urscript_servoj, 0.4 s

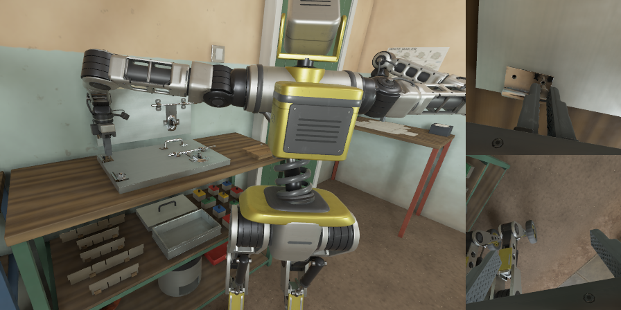R joints 120 89 -96 127 -75 109 -140, 292 -362 255, 0 0 -100, 0 -100 0, 110. L joints 50 100 -77 75 104 -67 -78, 258 655 64, 0 0 -100, -78 -62 0, 10. Torso joints 383. Base. Camera -603 198 415, 93 -4 -36, -2 -100 6
servoj([2.0885, 1.5607, -1.6745, 2.2089, -1.3111, 1.8972, -2.4517]) # right
rq_move(0) # right
servoj([0.8805, 1.7436, -1.3381, 1.3146, 1.8088, -1.1701, -1.3605]) # left
rq_move(231) # left
set_torso([0.383])
set_base([0.000, 0.000, 0.0000])

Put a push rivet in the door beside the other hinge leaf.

servoj([0.8619, 1.7167, -1.3701, 1.2915, 1.8233, -1.1211, -1.3694]) # left
rq_move(255) # left
set_base([0.000, 0.000, 0.0004])
